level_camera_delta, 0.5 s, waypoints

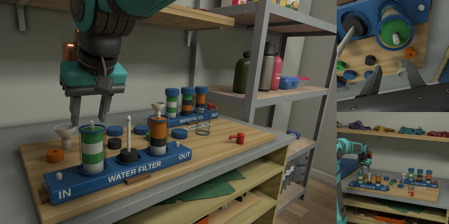R -162 136 452, -26 91 33, -79 0 -62, 47. Camera 267, 1 25 97, 100 -5 0

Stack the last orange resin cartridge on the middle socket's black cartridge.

R413570518495500497500
